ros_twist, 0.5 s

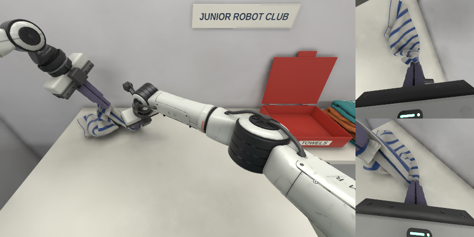R 642 175 798, 43 34 -84, 61 -79 0, 3. L 604 257 936, 30 -30 -90, 85 -34 40, 2. Base. Head 0 40. Camera 154 0 1249, 76 0 -64, 0 -100 0

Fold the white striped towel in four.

right_twist: {linear: {x: -0.015, y: -0.017, z: 0.033}, angular: {x: 0.01, y: 0.01, z: -0.03}}
right_gripper: {position: 0.005}
left_twist: {linear: {x: -0.006, y: 0.000, z: 0.014}, angular: {x: 0.03, y: -0.03, z: -0.09}}
left_gripper: {position: 0.000}
cmd_vel: {linear: {x: 0.000, y: 0.000}, angular: {z: 0.000}}
head: {pan: 0.00, tilt: 0.00}
